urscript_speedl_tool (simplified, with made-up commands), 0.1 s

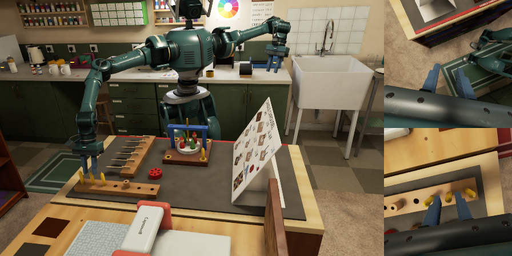R -437 636 874, -5 96 -26, -98 0 17, 28. L 396 404 1374, -23 95 -22, -70 0 71, 32. Base. Camera 734, -2 47 88, 100 5 0

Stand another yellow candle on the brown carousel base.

right: speedl(in_tool([-0.023, -0.003, 0.083, 0.00, 0.00, 0.00]), a=5)
right: rq_move(190)
left: speedl(in_tool([0.000, 0.000, 0.000, 0.00, 0.00, 0.00]), a=5)
left: rq_move(180)
set_base([0.000, 0.000, 0.00])
